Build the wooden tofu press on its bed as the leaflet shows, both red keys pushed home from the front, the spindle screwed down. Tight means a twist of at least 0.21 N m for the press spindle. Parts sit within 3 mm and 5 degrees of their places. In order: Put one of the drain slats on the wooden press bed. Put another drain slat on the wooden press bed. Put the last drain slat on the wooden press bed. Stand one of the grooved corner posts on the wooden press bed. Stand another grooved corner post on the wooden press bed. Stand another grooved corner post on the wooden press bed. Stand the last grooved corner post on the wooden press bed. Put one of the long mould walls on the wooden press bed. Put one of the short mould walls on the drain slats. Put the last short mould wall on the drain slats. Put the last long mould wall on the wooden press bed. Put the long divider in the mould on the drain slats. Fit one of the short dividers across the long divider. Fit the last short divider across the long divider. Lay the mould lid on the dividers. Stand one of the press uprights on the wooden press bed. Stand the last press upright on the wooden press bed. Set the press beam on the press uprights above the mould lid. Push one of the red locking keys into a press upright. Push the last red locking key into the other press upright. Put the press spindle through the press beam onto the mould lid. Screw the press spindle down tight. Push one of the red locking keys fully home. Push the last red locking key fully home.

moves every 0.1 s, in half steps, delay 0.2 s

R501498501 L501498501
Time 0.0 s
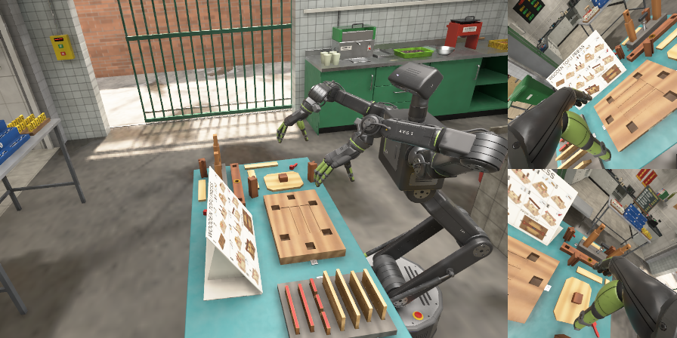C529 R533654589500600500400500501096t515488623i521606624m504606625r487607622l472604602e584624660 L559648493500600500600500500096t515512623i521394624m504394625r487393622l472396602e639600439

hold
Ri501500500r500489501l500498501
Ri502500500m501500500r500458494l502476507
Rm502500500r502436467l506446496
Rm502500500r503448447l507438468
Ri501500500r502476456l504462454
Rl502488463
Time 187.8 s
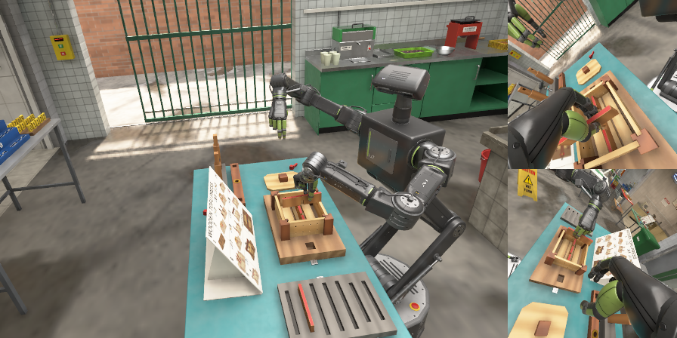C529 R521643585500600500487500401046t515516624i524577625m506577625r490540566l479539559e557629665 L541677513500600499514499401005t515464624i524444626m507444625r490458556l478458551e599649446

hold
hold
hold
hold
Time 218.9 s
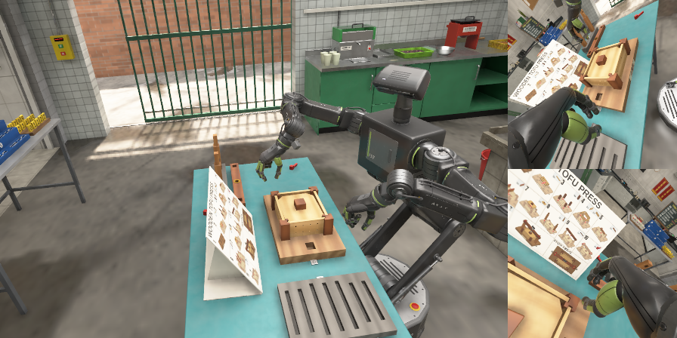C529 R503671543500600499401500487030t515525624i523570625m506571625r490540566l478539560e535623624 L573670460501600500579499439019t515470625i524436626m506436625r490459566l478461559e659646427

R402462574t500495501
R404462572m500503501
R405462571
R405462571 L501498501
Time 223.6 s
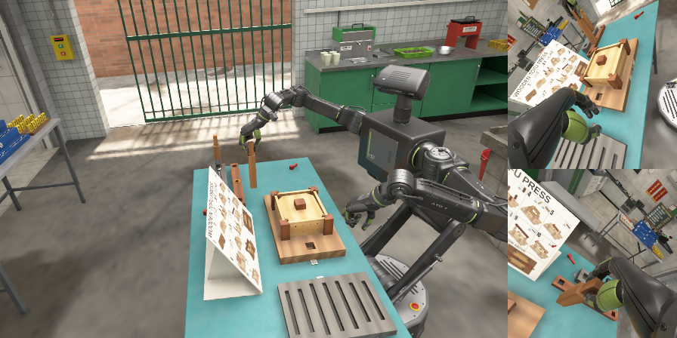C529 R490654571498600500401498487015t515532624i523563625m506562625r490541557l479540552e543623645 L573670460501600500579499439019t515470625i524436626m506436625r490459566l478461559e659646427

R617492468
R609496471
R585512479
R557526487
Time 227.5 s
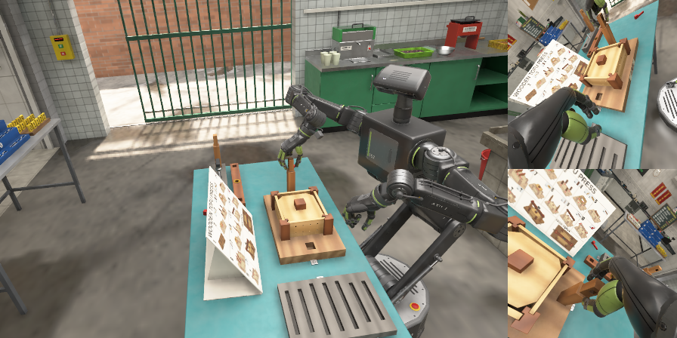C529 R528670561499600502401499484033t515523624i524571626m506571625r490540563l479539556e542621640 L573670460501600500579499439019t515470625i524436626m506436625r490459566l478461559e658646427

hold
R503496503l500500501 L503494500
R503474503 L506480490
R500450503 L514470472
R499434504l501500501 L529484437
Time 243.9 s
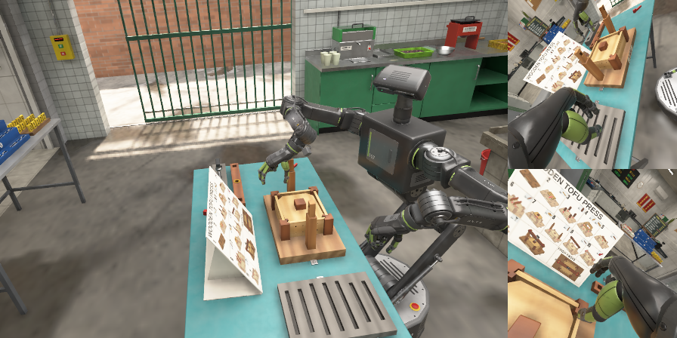C529 R508673537488599497402487488075t514502624i524591625m506592625r490541566l478540559e534626619 L584671434499600500579501439019t515470625i524436626m506436625r490459566l478461559e671645429

R438532609501500496500e529528590
R440532610501500496500e533528583
R441534608501500496500e536526574
R440534610501500496500
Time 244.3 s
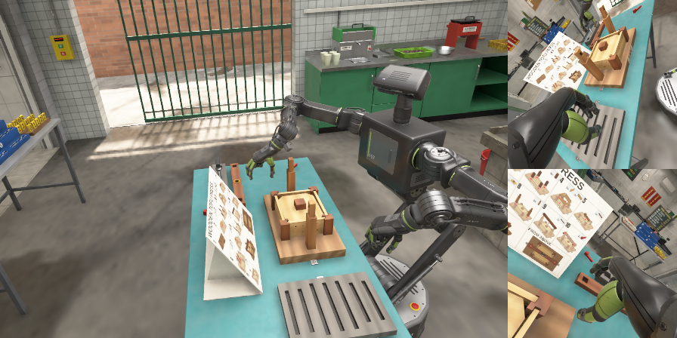C529 R496679557492600498401492487075t514502624i524591625m506592625r490541566l478540559e539632641 L584670434499600500579501439019t515470625i524436626m506436625r490459566l478461559e671645429

R440532610502500494500
R442530604500500494500
R445530598501500496500
R455534583
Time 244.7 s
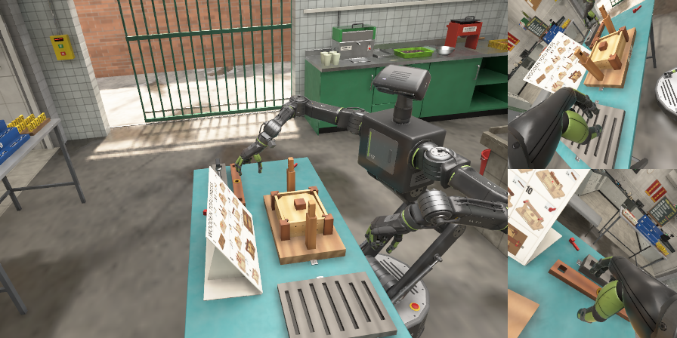C529 R481688584497600499401496487075t514502624i524591625m506592625r490541566l478540559e546638655 L584670434499600500579501439019t515470625i524436626m506436625r490459566l478461559e671645429

R469534558501500499500e509506511
R485530532
R495522512500500500500
R500512503
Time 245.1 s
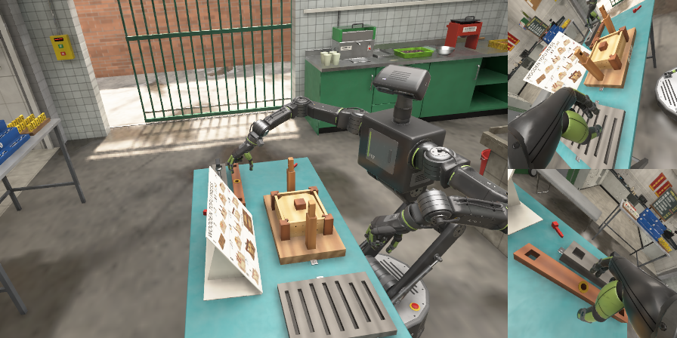C529 R472696601500600500401500487075t514502624i524591625m506592625r490541566l478540559e550641660 L583670435499600500579501439019t515470625i524436626m506436625r490459566l478461559e671645429

hold
hold
R503498500
R503502500
R503520500
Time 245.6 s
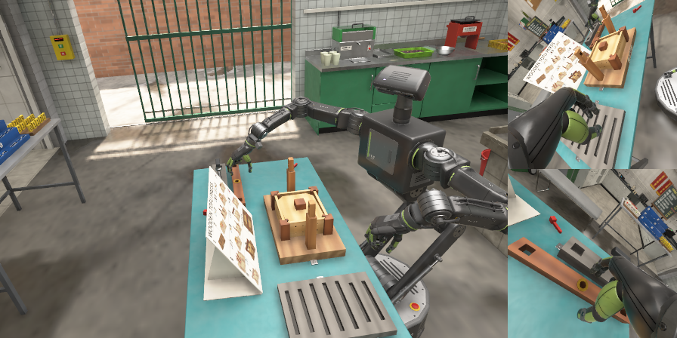C529 R471699602500600500401500487075t514502624i524591625m506592625r490541566l478540559e550642660 L583670434499600500579501439019t515470625i524436626m506436625r490459566l478461559e670646429

R503540500
R500544500
R494534500
R492522501
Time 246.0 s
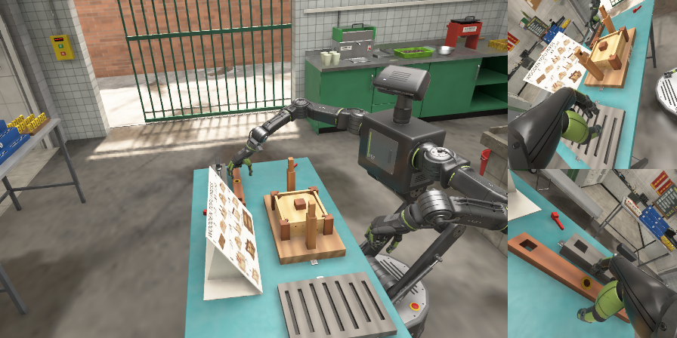C529 R471703602500600500401500487075t514502624i524591625m506592625r490541566l478540559e550643659 L584670434499600500579501439019t515470625i524436626m506436625r490459566l478461559e670646429

R494516500
R501510501
R509506502
R521502503
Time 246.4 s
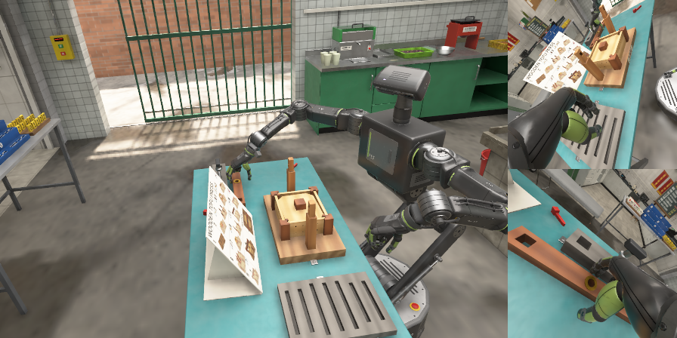C529 R469710602500600500401500487075t514502624i524592625m506592625r490541566l478540559e548645658 L583670434499600500579501439019t515470625i524436626m506436625r490459566l478461559e670646429

R530500505
R527496505i500498501
R516490503
R504484501
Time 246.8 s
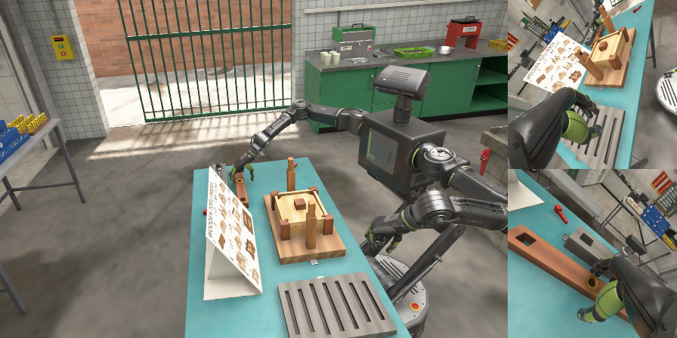C529 R473710602499600500401499487076t514502624i524592625m506593625r490541566l478540559e550646660 L584670435499600500579501439019t515470625i524436626m506436625r490459566l478461559e671646429

R500480500
R500484500
hold
Ri500501500
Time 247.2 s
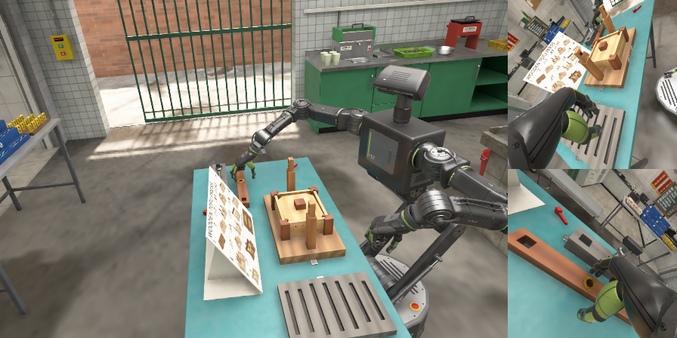C529 R474707603500600500401500487075t514502624i524591626m506592625r490541566l478540559e551645661 L584670434499600500579501439019t515470625i524436626m506436625r490459566l478461559e670646429

hold
hold
hold
R500498500
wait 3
R499476499t501504500i500490500m500495500
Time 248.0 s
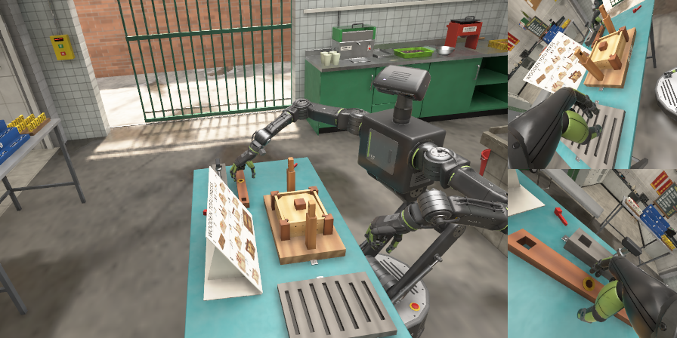C529 R474707603500600500401500487075t514502624i524592626m506592625r490541566l478540559e551645661 L584670435499600500579501439019t515470625i524436626m506436625r490459566l478461559e670646429

R493460499
R483472498t500504500m500495500
R479498500501502501500t500504500m500495500e488494487
R484512500t500504500m500495500e489498488
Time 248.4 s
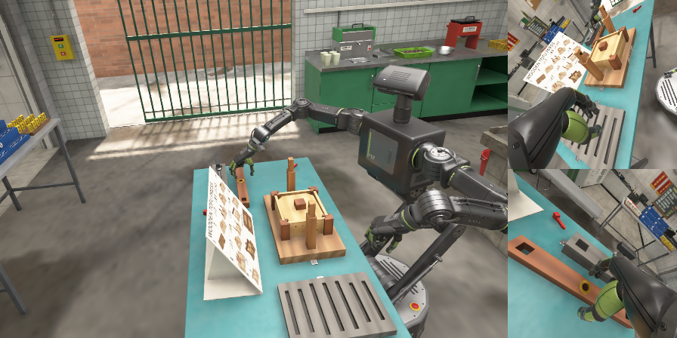C529 R473702602500600500401500487065t515505624i524583626m506588625r490541566l478540559e551644661 L584670435499600500579501439019t515470625i524436626m506436625r490459566l478461559e670646429

R494516500500500500500t500504500e495500493
Rt500501500i500499500m500499500
R501500501t500507499i499496499m500497499r500500499l501500499
Rt500503500i500499500m500498500r500499500l501500500
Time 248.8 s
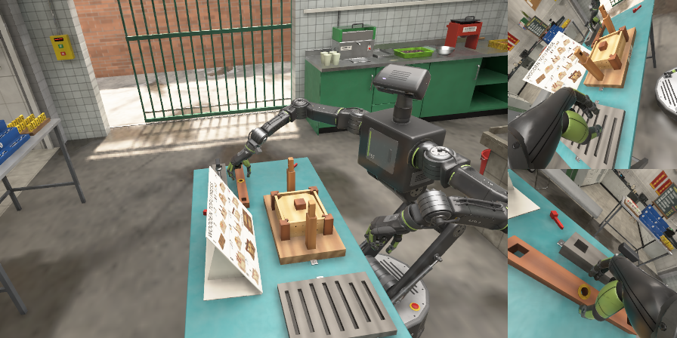C529 R470705602500600500401500487058t515509624i524582626m506583626r490541566l478540559e549644658 L583671434499600500579501439019t515470625i524436626m506436625r490459566l478461559e671645429

Rt500501500i500501500m501500500
R501500501m500501500
R503514503
R503528503
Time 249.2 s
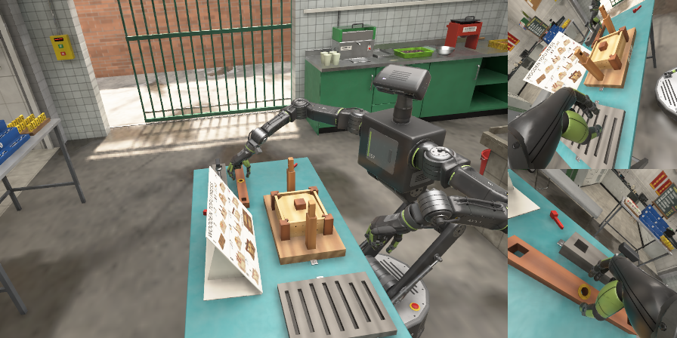C529 R470705602500600500401500487054t515512624i524581626m506581625r490540566l479539559e549644658 L584670434499600500579501439019t515470625i524436626m506436625r490459566l478461559e671645429

R503536503
R501532501t500505500i500495500m500495500
R501524501
R501514501t500505500i500495500
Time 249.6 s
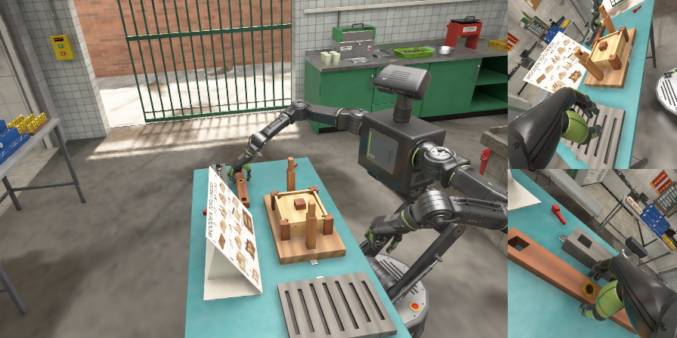C529 R470712602500600500401500487055t515512624i524582626m506582625r490540566l479539559e549645658 L583670434499600500579501439019t515470625i524436626m506436625r490459566l478461559e671645429

Rt500504500i500494500m500495500
R503500500t500504500i500494500
Rt500504500i500499500m500495500
Rt500501500i500498500m501500500
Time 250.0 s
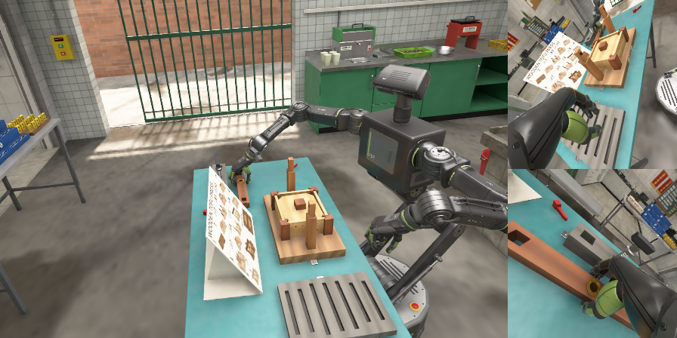C529 R470715602500600500401500487043t515517624i524575626m506576625r490540566l479539559e548647658 L583670435499600500579501439019t515470625i524436626m506436625r490459566l478461559e671645429

Rt501509499i499494499m500497499r500501499l500500499
Rt501518497i499489498m500493498r500500497l500500497
R501494501t502523495i499487497m499489497
R501472501r500500497
R501444501t502524494i499486497m500488497r500500497l500500498
R501418501l501501498
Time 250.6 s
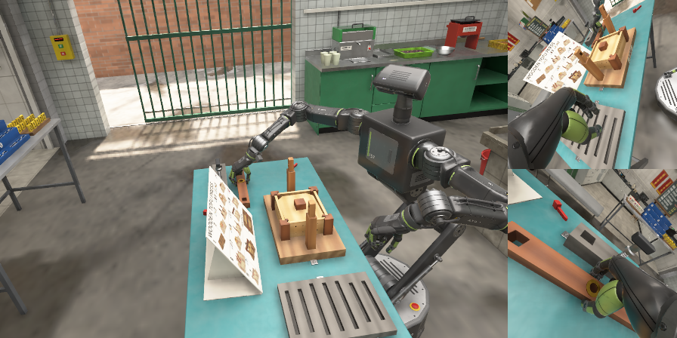C529 R470715602500600500401500487039t515520625i524573626m506574625r490540564l479540557e548647658 L583670434499600500579501439019t515470625i524436626m506436625r490459566l478461559e671645429

R501406501r500500497l501501498
R501404499r500500497l500501498e504470504
R507406493e501466499
R520404475r499501497l500500498
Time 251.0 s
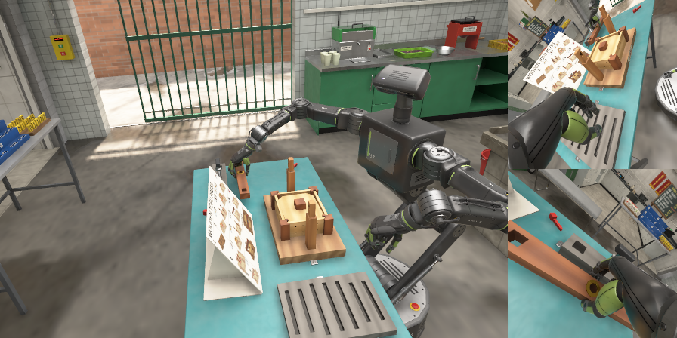C529 R470700602499600500401499487039t515520625i524573626m507573625r491540561l479540554e550643659 L584670435499600500579501439019t515470625i524436626m506436625r490459566l478461559e671645429

R537408455
R551412433
R563428420r500501499l500501499
R571440411e481466467
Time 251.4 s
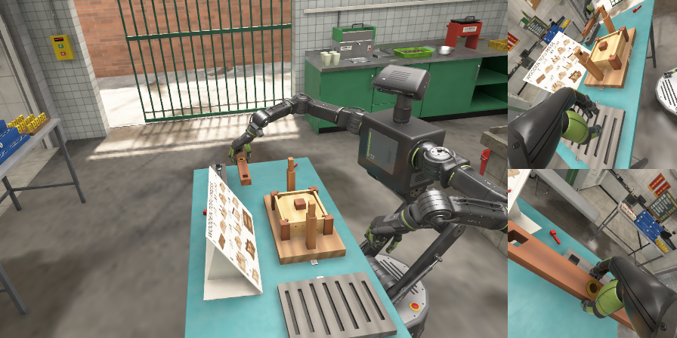C529 R474680597499600500401499487039t515520625i524573626m507573625r490541557l479541552e550637659 L583670435499600500579501439019t515470625i524436626m506436625r490459566l478461559e671645429

R574450408e478464459
R575456406t503524494r500502499e474464448
R575462406e474464442
R575462403e473462431
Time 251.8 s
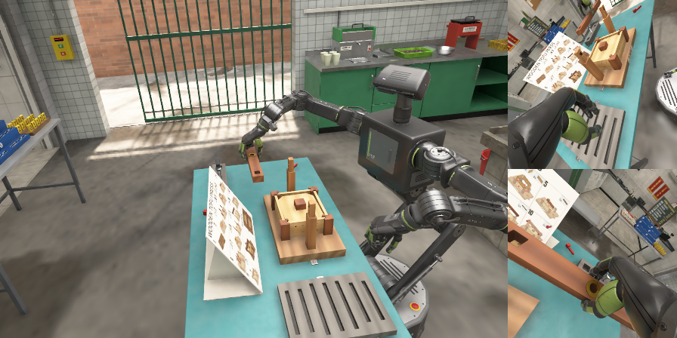C529 R487669581499600500401499487039t515520625i524573626m507573625r490541556l478542551e546630652 L583670434499600500579501439019t515470625i524436626m506436625r490459566l478461559e671645429

R575462403e476460425
R575464406e481458419
R575462406e486456413
R575462406e492458407
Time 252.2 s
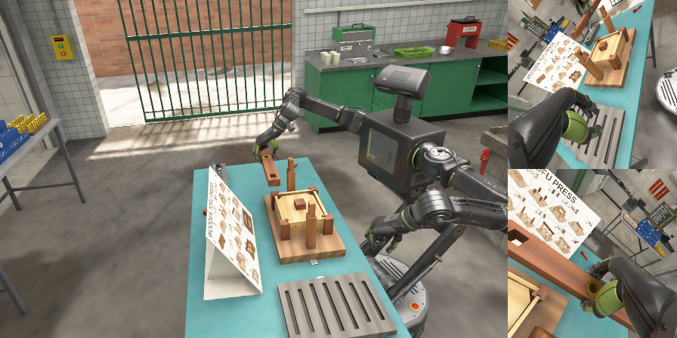C529 R504660558499600500401499487039t516519625i524573626m507573625r490543556l478542551e540622637 L584670434499600500579501439019t515470625i524436626m506436625r490459566l478461559e671645429

R575462406e498458402
R574460411e506460403
R567464418499498499500e513464407
R553482435
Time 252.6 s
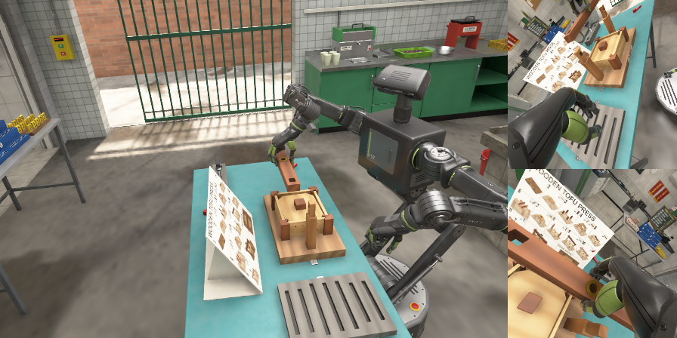C529 R520653537499600500401499487039t516519625i524573626m507573625r490543556l478542551e538612617 L584670434499600500579501439019t515470625i524436626m506436625r490459566l478461559e671645429

R538502454
R520516480
R505518497
R502512504
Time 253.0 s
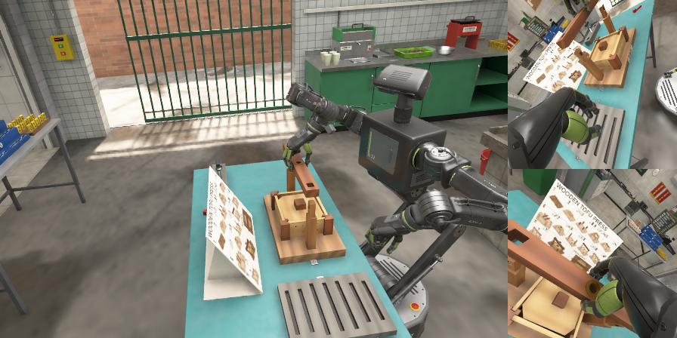C529 R532649523500600500401500487039t516519625i524573626m507573625r490543556l478542551e540607601 L584671434499600500579501439019t515470625i524436626m506436625r490459566l478461559e671645429

hold
hold
hold
hold
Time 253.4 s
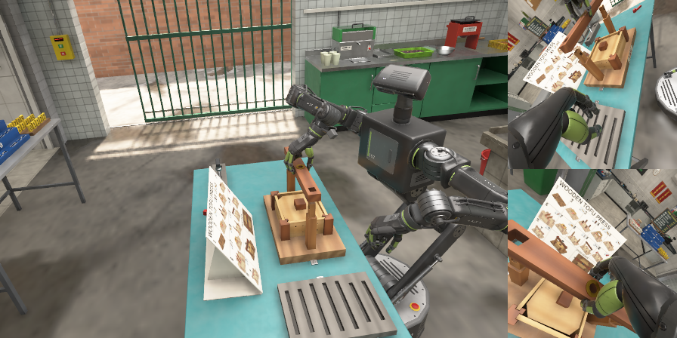C529 R533653521500600500401500487039t516519625i524573626m507573625r490543556l478542551e540609600 L583670434499600500579501439019t515470625i524436626m506436625r490459566l478461559e671645429

R500496503
R499496504
hold
R502496504
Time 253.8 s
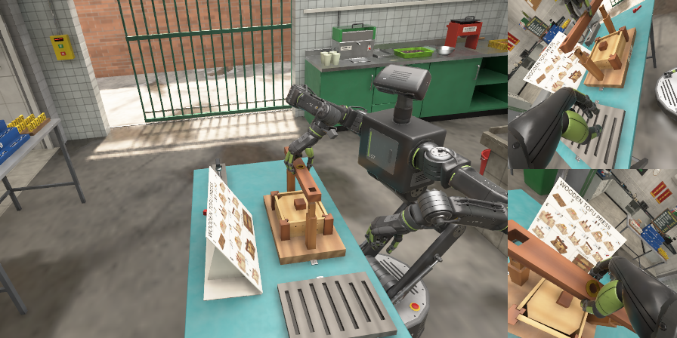C529 R533652521500600500401500487039t516519625i524573626m507573625r490543556l478542551e540609600 L584670434499600500579501439019t515470625i524436626m506436625r490459566l478461559e671645429

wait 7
R502504504501500501500
R502512504
R503512503503500500500
R500506503
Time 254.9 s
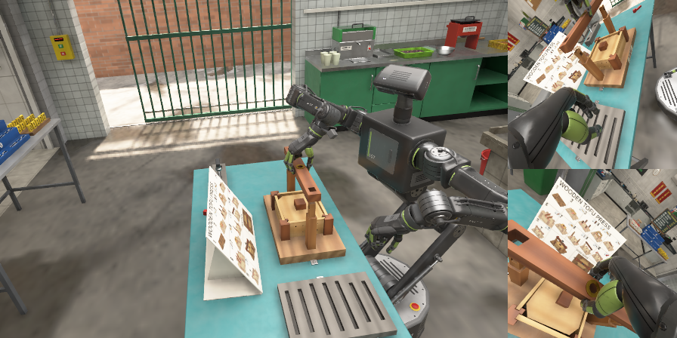C529 R533653521500600500401500487039t516519625i524573626m507573625r490543556l478542551e540609600 L584670434499600500579501439019t515470625i524436626m506436625r490459566l478461559e671645429

hold
R502498504
hold
hold
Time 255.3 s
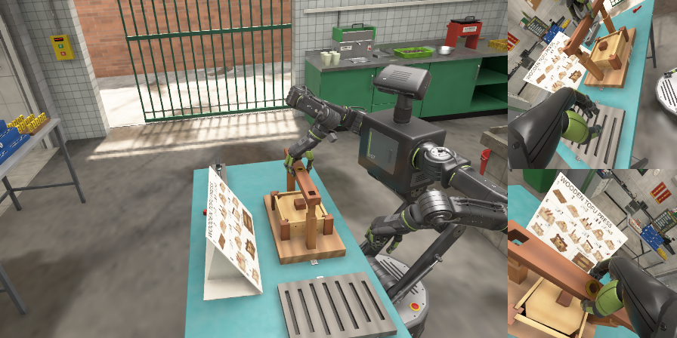C529 R533655521500600502401500487039t516519625i524573626m507573625r490543556l478542551e539610599 L584670434499600500579501439019t515470625i524436626m506436625r490459566l478461559e671645429

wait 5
R501504501
R501510501
R500510503
R500506503501500501500
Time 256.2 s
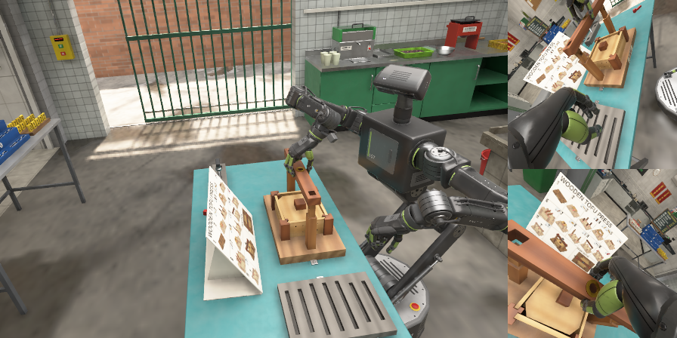C529 R533655521500600502401500487039t516519625i524573626m507573625r490543556l478542551e539610599 L584670434499600500579501439019t515470625i524436626m506436625r490459566l478461559e671645429

hold
R503498503
hold
hold
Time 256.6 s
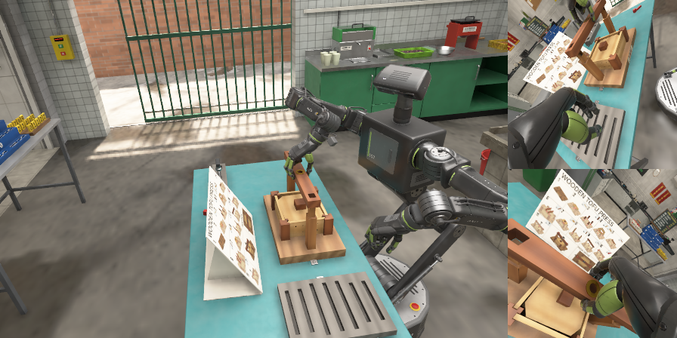C529 R533658521499600503401500487039t516519625i524573626m507573625r490543556l478542551e539611599 L584670434499600500579501439019t515470625i524436626m506436625r490459566l478461559e671645429

R502518504
R500540503
R500548503e493520496
R500542503e494516498
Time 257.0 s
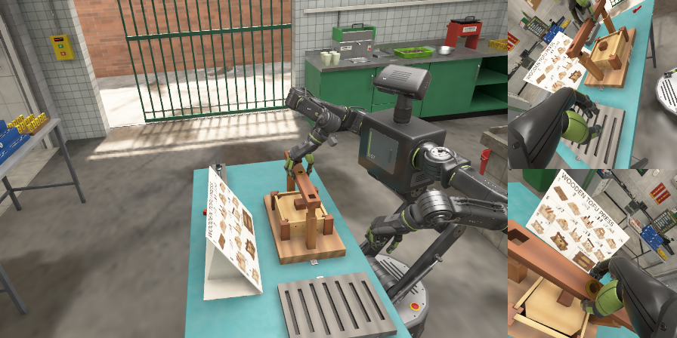C529 R533660521499600503401500487039t516519625i524573626m507573625r490543556l478542551e538612599 L584670434499600500579501439019t515470625i524436626m506436625r490459566l478461559e671645429

R502532504e496512496
R503518503t501519496i499490499m499491498
R503508503t500506499i500497499m500497499
Rt500499500i500501500m500501500
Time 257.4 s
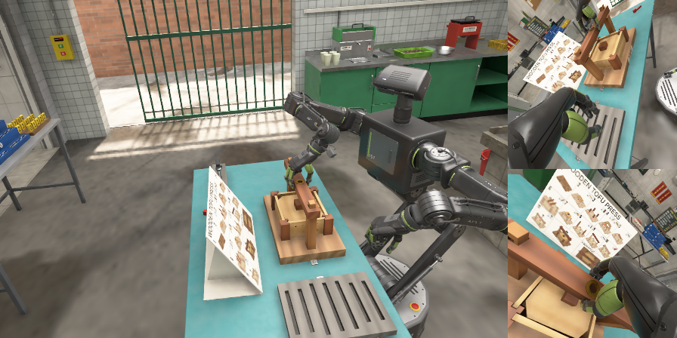C529 R533670521499600503401500487039t516519625i524573626m507573625r490543556l478542551e537616598 L584670434499600500579501439019t515470625i524436626m506436625r490459566l478461559e671645429

R500498503t500497500i500503500m500503500
Rt500495500i500505500m500505500
Rt500492500i499509500m500509500r500498504l500499501
Rt500494500i499507500m500507500r500499504l501498505
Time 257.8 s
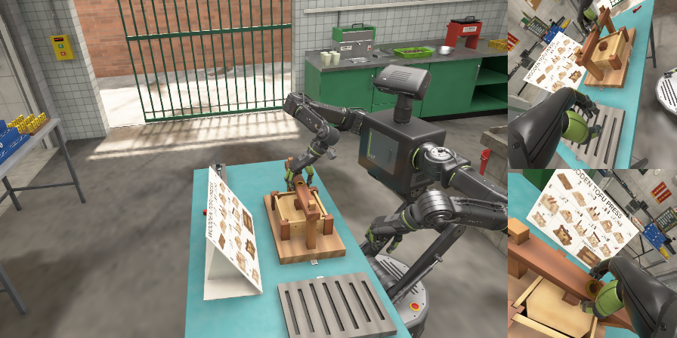C529 R533671521499600503401500487043t516517625i525575626m507575626r490543556l478542551e537616598 L584670434499600500579501439019t515470625i524436626m506436625r490459566l478461559e671645429

Rt499497500i499504500m500504500r500498507l500499504
Rl500499503
Rr500500504l500500502
Rt500501500r500500502
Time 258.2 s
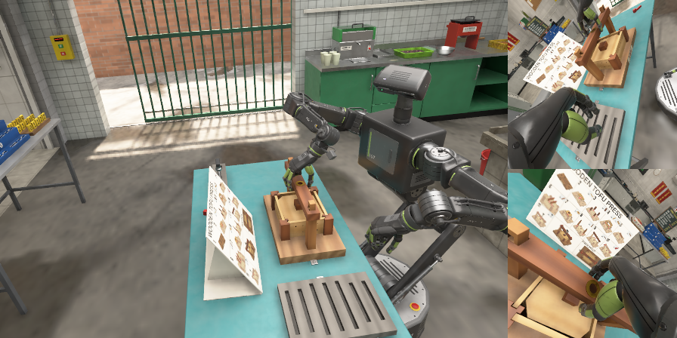C529 R533671521499600503401500487057t515511625i524583626m507583626r490541560l479540555e537616598 L584670434499600500579501439019t515470625i524436626m506436625r490459566l478461559e671645429

Rr500500502l500500502
hold
Rr500500502l500500502
hold
R501496501
R501488501l501499501e500492500 L500488503e500488500
R502476504e500478500 L500476503e500474500
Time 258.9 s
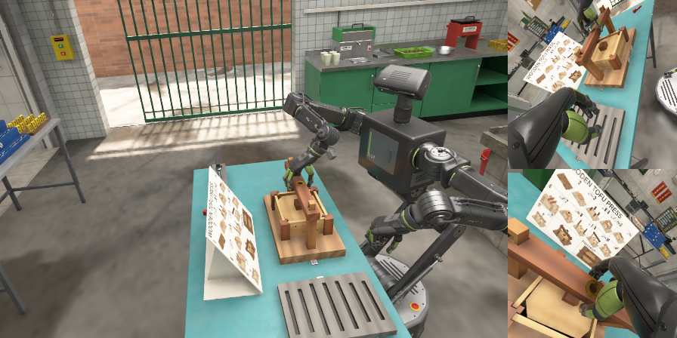C529 R533671521499600503401500487057t515511625i523583626m507583626r490541566l478540559e537616598 L584670434499600500579501439019t515470625i524436626m506436625r490459566l478461559e671645429

R502462504e500464500 L503460503e500464500
R500450503e500456500 L503450503e497460500
R500444503e501452499 L500444503e496456499
R500448503e501452499 L500448503e496454499
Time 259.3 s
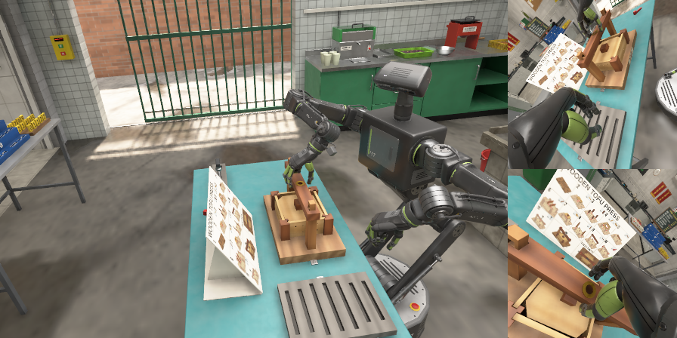C529 R533666521499600503401500487057t515511625i523583626m507583626r490541566l479539560e537612598 L584666434499600500579501439019t515470625i524436626m506436625r490459566l478461559e671640429

R502456504e501456499 L500454503e500456500
R503460503e501460499 L503458503e500458500
R503460503e499464499 L503460503e499462499
R501460501e499462499 L502460504e499462499
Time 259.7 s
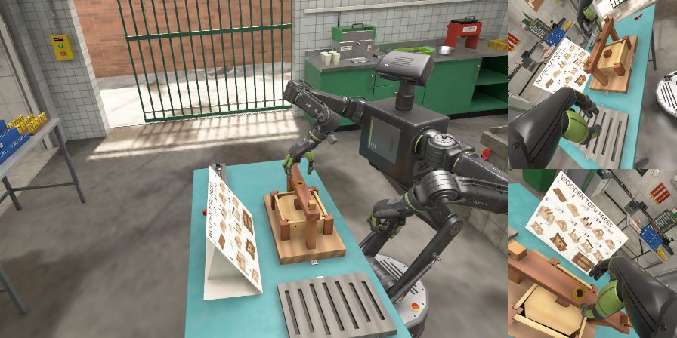C529 R533656521499600503401500487057t515511625i523583626m507583626r490541566l479539560e537602598 L584656434499600500579501439019t515470625i524436626m506436625r490459566l478461559e670631429

R500460503e499460499 L500460503e497458500
R500460503e500458500 L500458503e499456499
R502464504e499462499 L500464503e500460500
R502478504e499474499 L502476504e501470501
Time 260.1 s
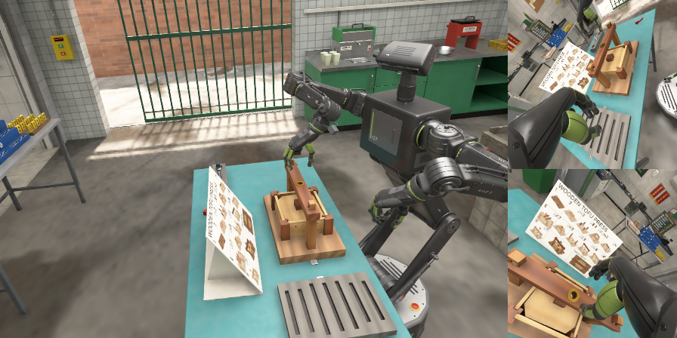C529 R533647521499600503401500487057t515511625i523583626m507583626r490541566l479539560e537593598 L584647434499600500579501439019t515470625i524436626m506436625r490459566l478461559e670622429

hold
hold
hold
hold
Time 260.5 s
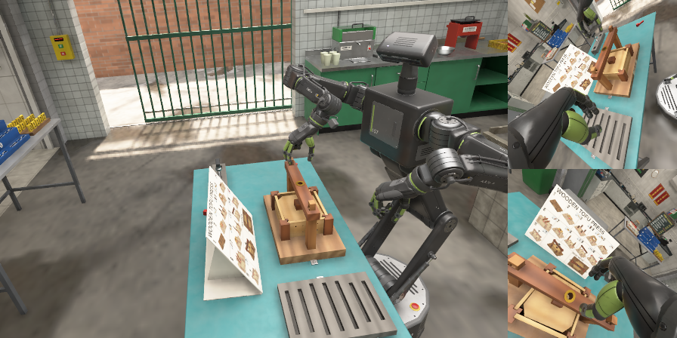C529 R533642521499600503401500487057t515511625i523583626m507583626r490541566l479539560e537588598 L583642434499600500579501439019t515470625i524436626m506436625r490459566l478461559e671616429

hold
R501476501
R501458501
R502460504
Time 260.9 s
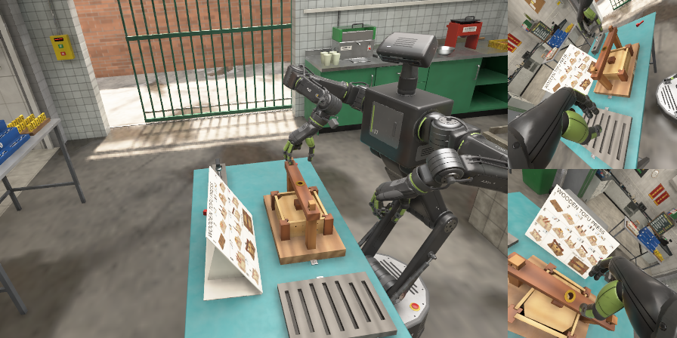C529 R533642521499600503401500487057t515511625i523583626m507583626r490541566l479539560e537588598 L584642434499600500579501439019t515470625i524436626m506436625r490459566l478461559e671616429

R502472504
R502484504
hold
hold
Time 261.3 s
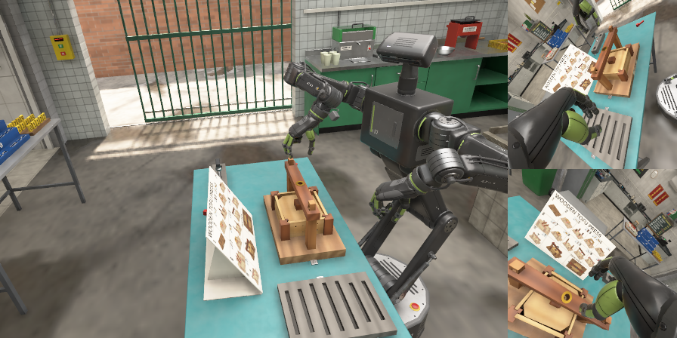C529 R533635521499600503401500487057t515511625i523583626m507583626r490541566l479539560e538585599 L584642434499600500579501439019t515470625i524436626m506436625r490459566l478461559e671616429

hold
Rt500499500i500501500m499499500
Rt500494501i498507501m499488496
Rt500486500i495515500m498470480
Rt500481499i494516499m499465461
Rt500483498i494515497m501475457
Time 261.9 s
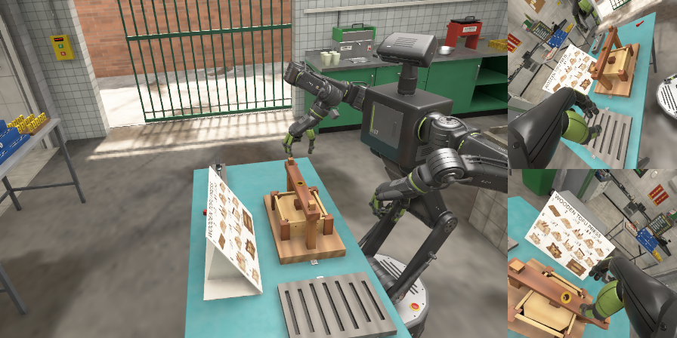C529 R533635521499600503401500487058t515510625i523585626m506580625r490541566l479539560e538584599 L584642434499600500579501439019t515470625i524436626m506436625r490459566l478461559e671616429

Rm501490470
hold
Rm500499495
Rt500499500m500500498
